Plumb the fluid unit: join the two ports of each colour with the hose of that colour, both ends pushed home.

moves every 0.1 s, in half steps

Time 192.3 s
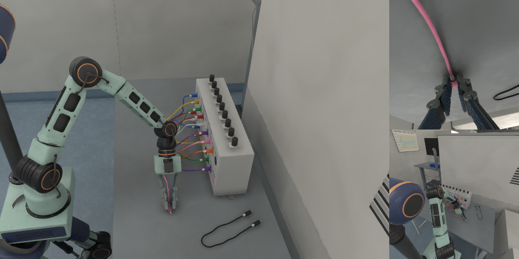C540 R492773467509582443599500516013e422656502

R505440505504490501500
R511432512513472505500
R519442523522454508500
R522460526525444511500
R525476530525440513500
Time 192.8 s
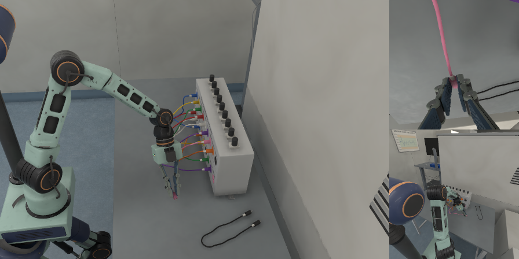C540 R496759471520590460589501546013e413643485

R525486532521438514500
R525486532515436511500
R527488533507434505500
R527494533500432498500
R527498533496432489500
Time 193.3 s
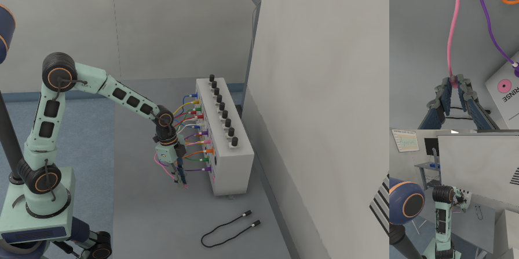C540 R503756480529595485546500589013e413639473

R527500531494436481500
R527502531494438473500
R531506530498442470500
R541514528501452473500
R554524525500464480500
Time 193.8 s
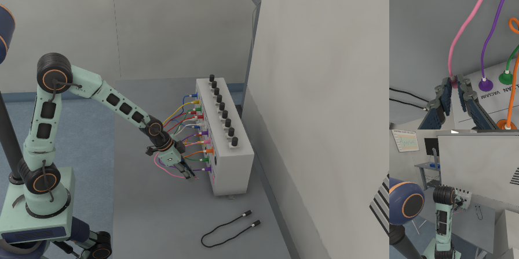C540 R512757488553585504493500600013e412638470

R555526517502482489500
R545522511501494496500
R526512505
hold
hold
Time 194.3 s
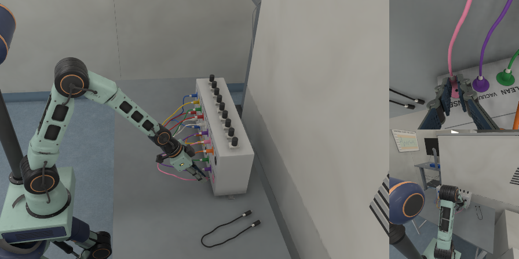C540 R521762491557582509484501599013e421642471

hold
R506502499499500506500
R514502497500498510500
R518502498
R517500503
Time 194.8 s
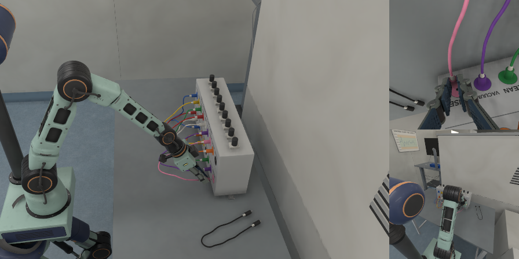C540 R524762491553584509483500599013e425643468

R520500506
R523500503
R529500502501500496500
R534500505500500492500
R542498507502500489500
